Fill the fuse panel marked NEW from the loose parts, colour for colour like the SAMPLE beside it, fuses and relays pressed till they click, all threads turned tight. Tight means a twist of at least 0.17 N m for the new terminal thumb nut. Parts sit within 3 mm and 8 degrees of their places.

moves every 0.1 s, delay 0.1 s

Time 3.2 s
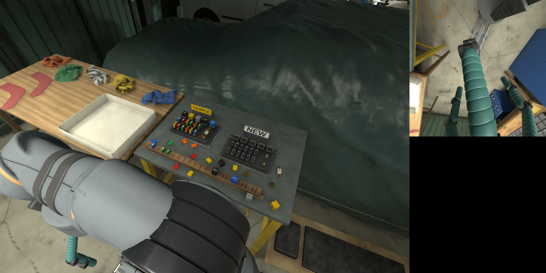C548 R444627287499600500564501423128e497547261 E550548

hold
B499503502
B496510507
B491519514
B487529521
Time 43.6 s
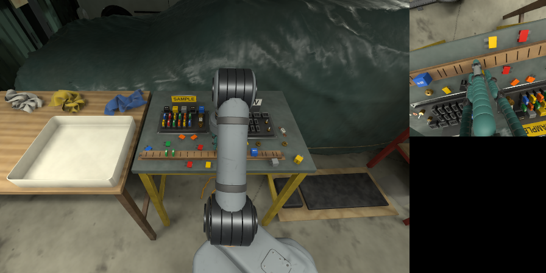C549 R519674386500600500413500450034e516563340 E500549

hold
R500495500
R500492502500498500500
R504491509500491500500
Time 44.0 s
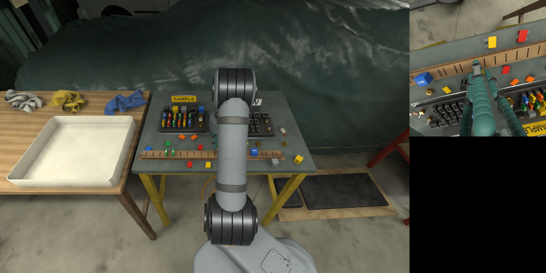C549 R519673386500600500413500450034e516563340 E500549

R509492517500482500500
R514493526500470501500
R518493533500461501500
R521492537500456501500
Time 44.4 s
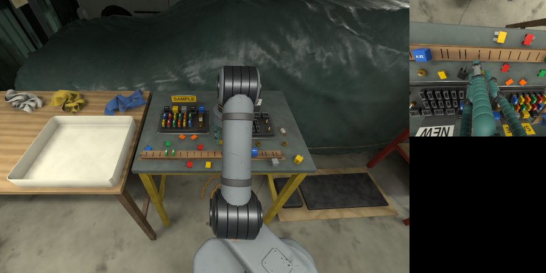C549 R523669394500600499435500424034e520563344 E500549

R521492538501454501500
R521492538501453502500
R521492537501454501500
R520495536501456501500
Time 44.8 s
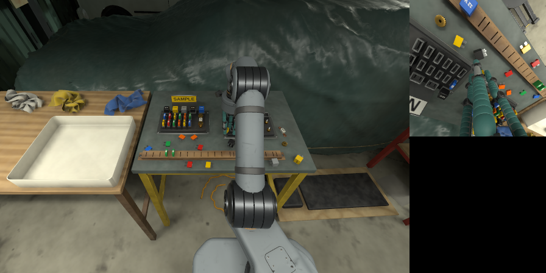C549 R533665410500600499497499400034e529570355 E500549

R518499532501461501500
R513503523501472501500
R507504514501483501500
R502502506501492500500
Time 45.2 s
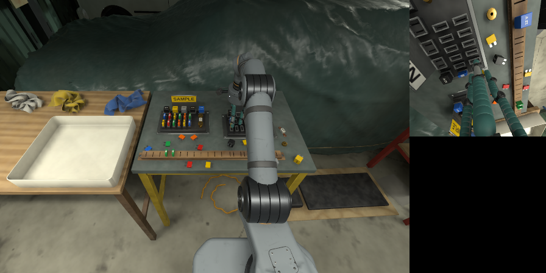C549 R539665421500600499545499411034e537580364 E500549

hold
hold
hold
hold
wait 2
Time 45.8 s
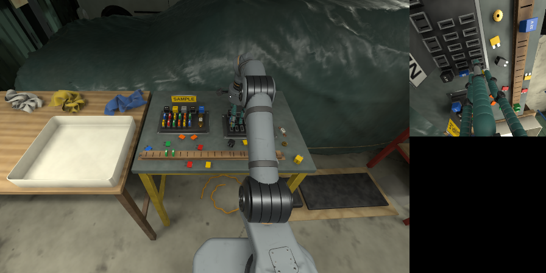C549 R540666423500600500549500413034e538582365 E500549

R501501500500500501500
R502503498500500503500
R502504498500501504500
R501504498
R500505499
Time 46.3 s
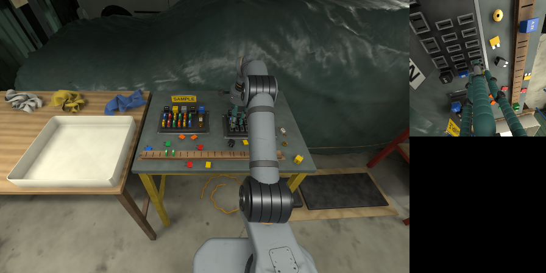C549 R540667422497600500549502413034e539581364 E500549

R499505500
R500504500
R501503500
hold
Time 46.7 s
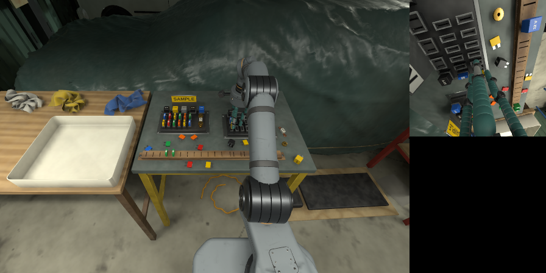C549 R540669422496600500549502413034e540582365 E500549

R499501500
hold
R500502500
R501503500
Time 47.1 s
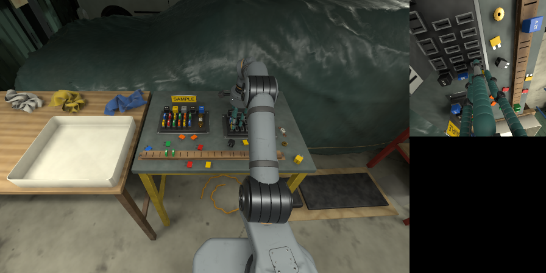C549 R540669422496600500549502413034e539582365 E500549

R501505500
R500506500
R500508500
R500508500
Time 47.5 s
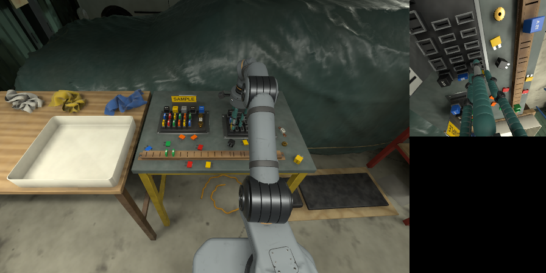C549 R540670422496600500549502413034e540582365 E500549

R500510500
R500511500
R500513500
R500515500
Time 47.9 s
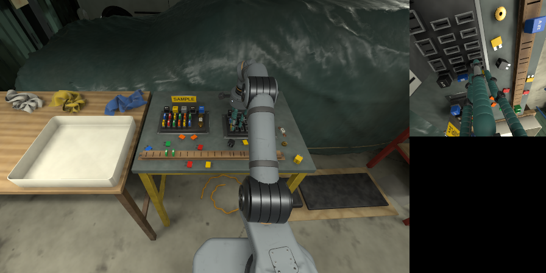C549 R540671423495600501549503413034e540583366 E500549

R500514500499500499500
R500516500
R500518500
R500502502499500500500
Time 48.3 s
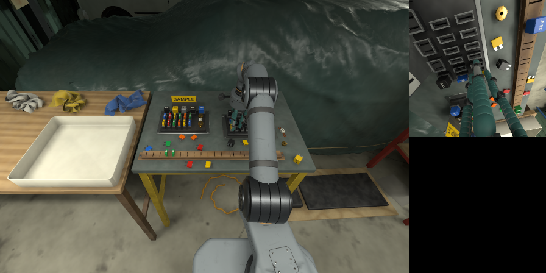C548 R540672423495600501549504413034e540583367 E500549

R500502501499500499500
hold
hold
hold
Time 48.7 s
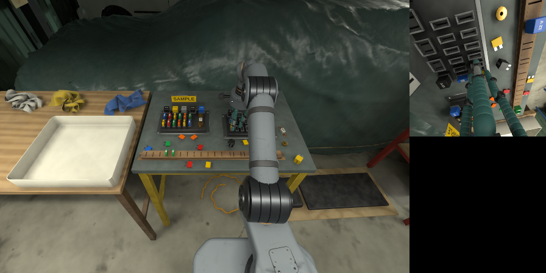C549 R540672422496600501549503413034e540583365 E500549

hold
R500501501
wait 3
R500500500
hold
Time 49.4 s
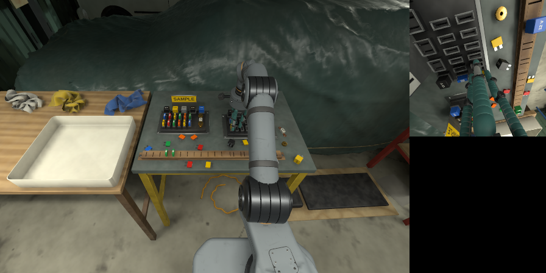C549 R540672422496600501549503413034e539583365 E500549

hold
hold
R500500500500500500510
R500500500500500500507
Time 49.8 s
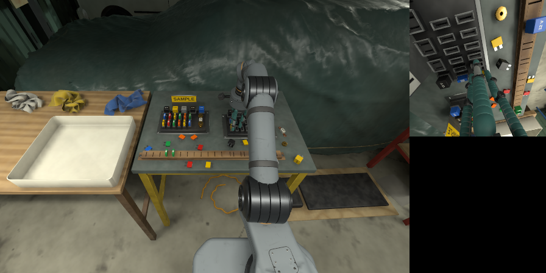C549 R540672422496600501549503413034e539582365 E500549

hold
hold
hold
R500492500
R500481500
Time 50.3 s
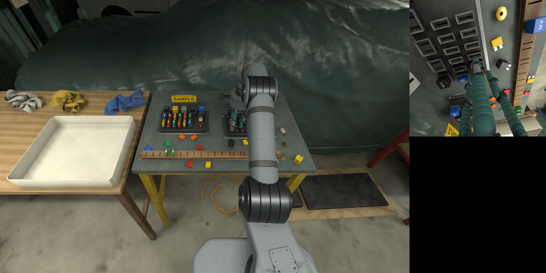C549 R540672422496600501549503413041e539582365 E500549

R500477501
R500480500
R500489500499500500500
hold
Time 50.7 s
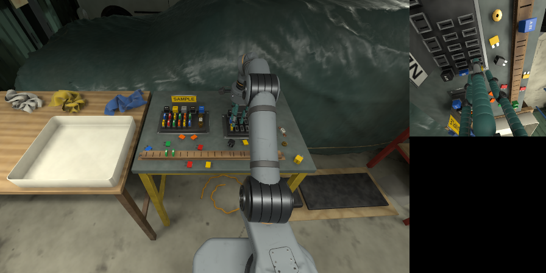C549 R540663422496600501549503413041e540579364 E500549

R500500500
hold
hold
B500496500
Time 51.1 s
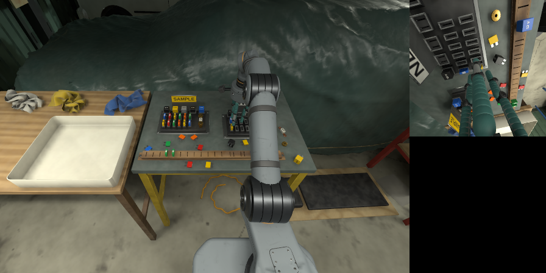C549 R540662422496600500549502413041e540580364 E500549

B500488500
B500478500
B500468500
B500458500
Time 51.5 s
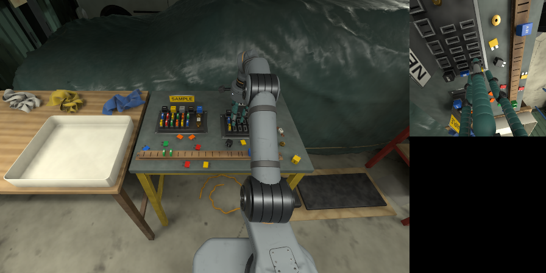C549 R540662422496600500549502413041e541580364 E500549

B500450500
B500444500
B500438501
B500434501
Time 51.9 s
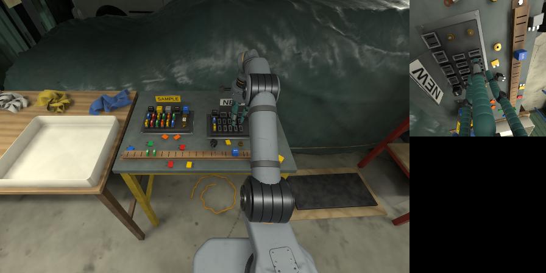C549 R540662422496600500549502413041e540580364 E500549

B500433500
B501432500
B501431500
B500434500
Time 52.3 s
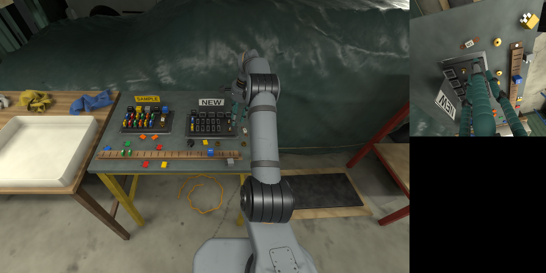C549 R540662422496600500549502413041e540580364 E500549

B500438500
B500443501
B500449501
B500457500
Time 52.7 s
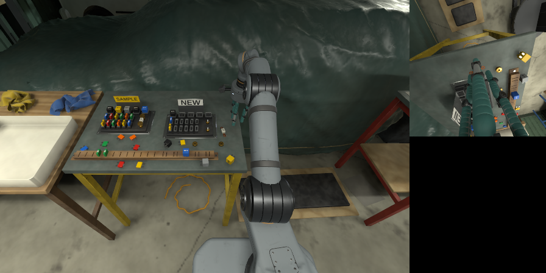C549 R540662422496600500549502413041e540580364 E500549

B500465500
B500474500
B500484500
hold
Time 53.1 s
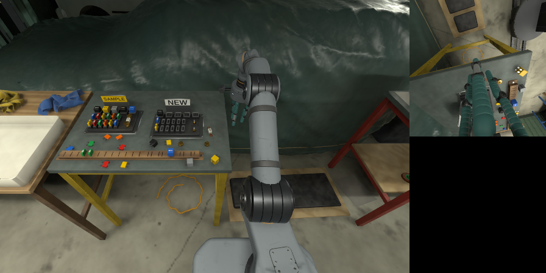C549 R540662422495600500549503413041e539580364 E500549

hold
R498500499500500499503 B500500500
R497500495502498498500
R495500489504495497500
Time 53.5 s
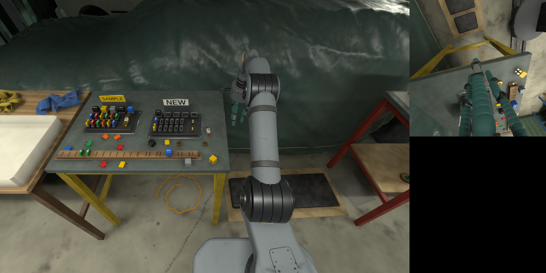C549 R540662422496600500549502413042e540580364 E500549

R486499479507490493500
R478499471509487489500
R473499464511484486500e455461455
R472499458512481482500
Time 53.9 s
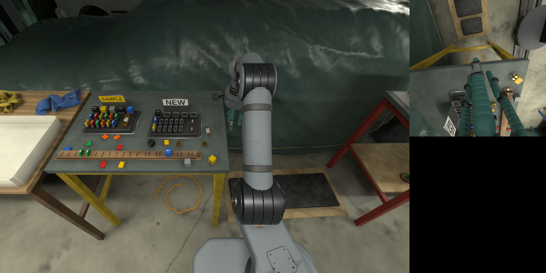C549 R535663414505599510560505420044e530565353 E500549

R469499454511480480500
R469500456509482480500
R471501459508483480500
R472501460507484479500
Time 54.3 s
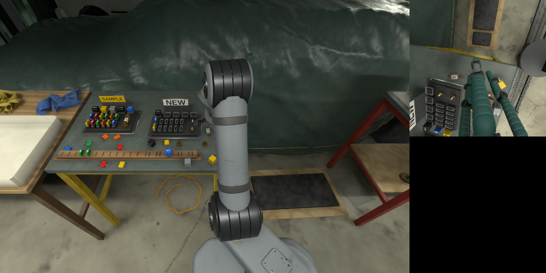C549 R522663396525592530580498440044e509554332 E500549

R472501459507484478500
R474506462507485477500
R477516468507487478500
R482522477506490481500
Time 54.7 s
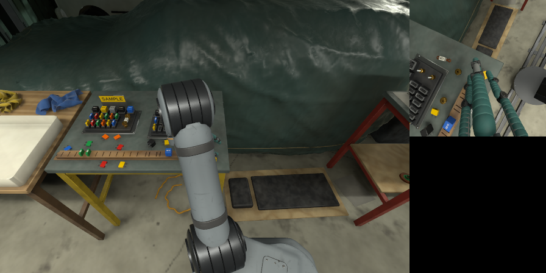C549 R510664379541578547589477459044e489556316 E500549

R491522489503494488500
R498517497501497495500
R501508501
R500502501
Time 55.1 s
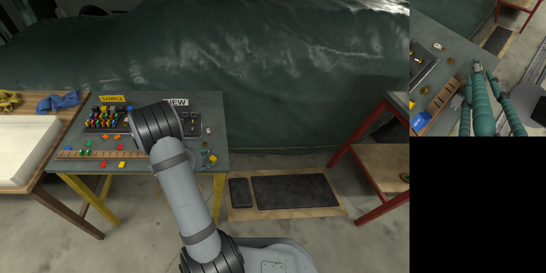C549 R506673372550567555587463467044e477567316 E500549

hold
hold
hold
hold
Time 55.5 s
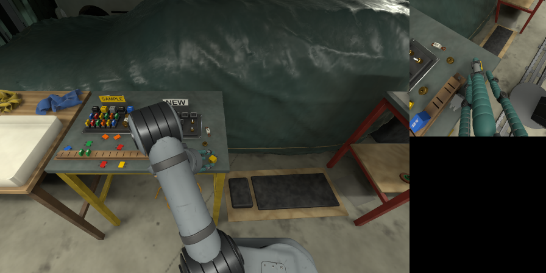C549 R505674372549567555587463467044e477568316 E500549

hold
R501502501500501499500
R502505503
R504509506500502500500
R506509509
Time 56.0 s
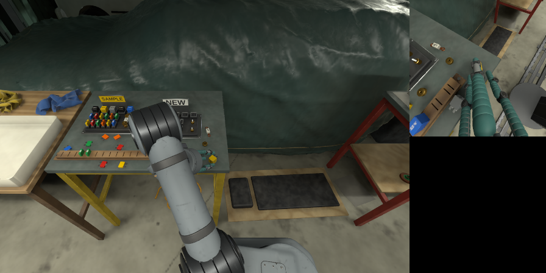C549 R506675373551567555586462466044e476569317 E500549

R506508507
R505505505
R502503502
R500503501
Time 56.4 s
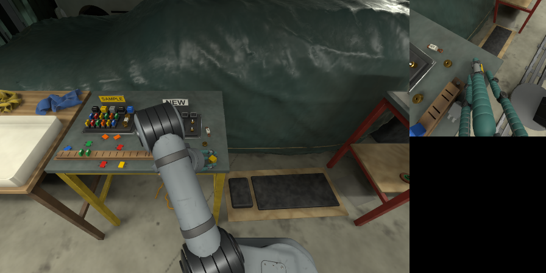C549 R508678376551567554586463465044e477572321 E500549

hold
hold
hold
R500500500500500500488
R500500500
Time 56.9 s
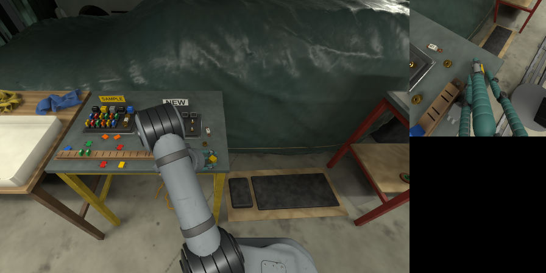C549 R508679376551567554586463465044e477573321 E500549

hold
hold
hold
R500500500500500500497
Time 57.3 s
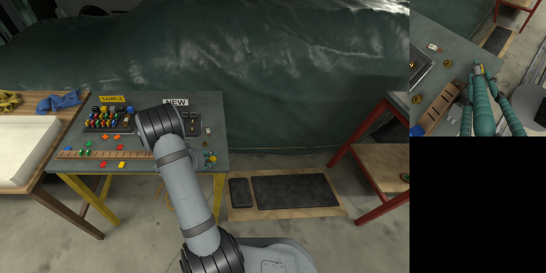C549 R508679376551567554586463465034e477573321 E500549

hold
hold
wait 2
R500490500
R499479500501501501500
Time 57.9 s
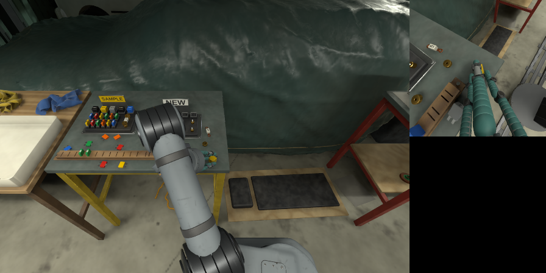C549 R508678376551567554586463465033e477573321 E500549

R496472502502506507500
R493472505504512513500
R490481509506521520500
R487493511507528526500
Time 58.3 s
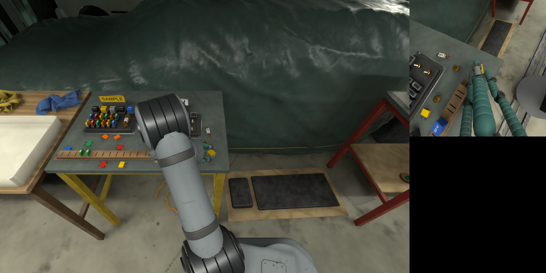C549 R506667377548571551585476453033e481563316 E500549

R484499512507532528500
R483500513507534528500
R482500513506535527500
R483500513505536526500
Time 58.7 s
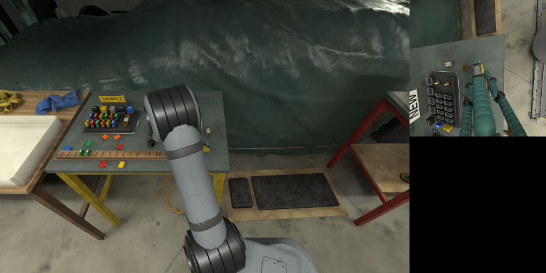C549 R500666382538584538555513418033e485559318 E500549

R484500512503538524500
R484500512501539523500
R483500512500539521500
R483500513499540520500
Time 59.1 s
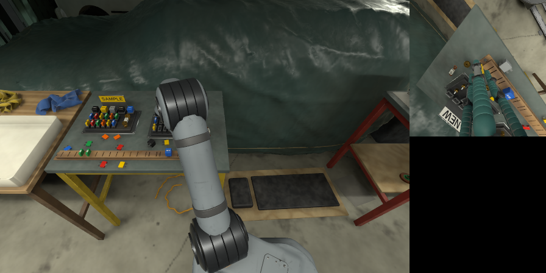C549 R492666387525594524496526404033e489560325 E500549

R483501512497541518500
R484502512495541517500
R485505512494540515500
R486508511494537512500
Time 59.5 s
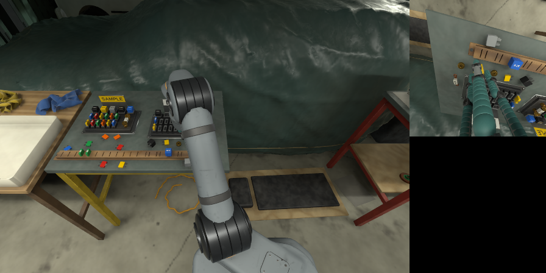C549 R485666393510599509437513424033e493565334 E500549

R489515507495527508500
R494520504497517505500
R498518502498508502500
R499511501
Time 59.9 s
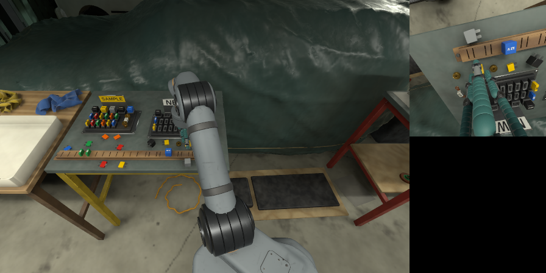C549 R482672395501600500413501450033e495573343 E500549

R500505500
R500502499501500501500
hold
R500500500
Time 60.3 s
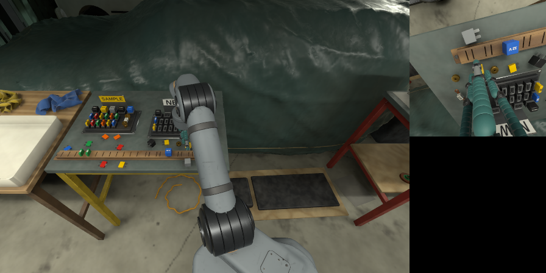C549 R482675395500600500413500451033e495575344 E500549

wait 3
R500501500
R500502499
R500501497
R500499494
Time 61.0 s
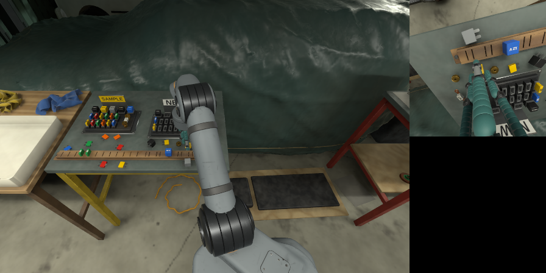C549 R481675395500600500413500451033e495575344 E500549

R500497492
R500494491
R500494489
R500495489
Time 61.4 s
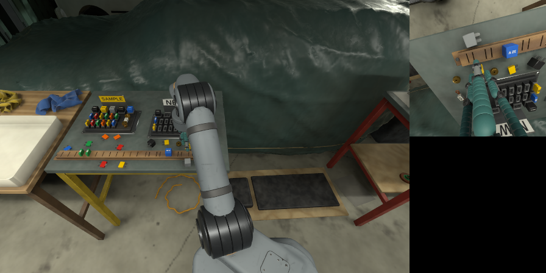C549 R481674393500600501413500451034e495572342 E500549

R500497489
R500497489
hold
R500499497
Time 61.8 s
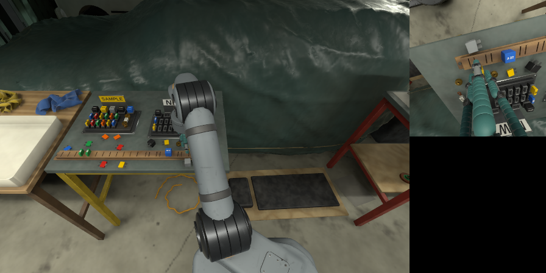C549 R481672388500600501413500451034e494569338 E500549

hold
R500500500499500500490
R500499500499500500490
R500499500500500500490
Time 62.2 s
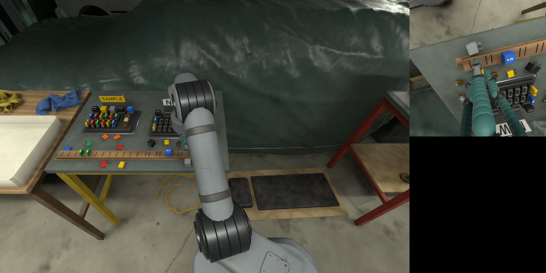C549 R481672388500600500413500451033e494569338 E500549

hold
hold
hold
R500495500
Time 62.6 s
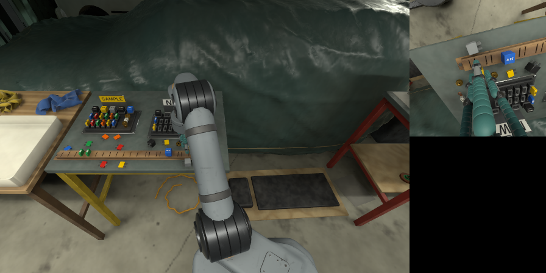C549 R481672388500600500413500451033e494569338 E500549

R500487500
R500477501
R501469501
R500471500
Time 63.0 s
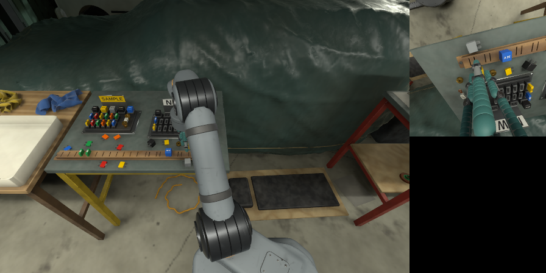C549 R481666388500600501413500451033e495566337 E500549

R499480499
R500489500499500499500
hold
hold
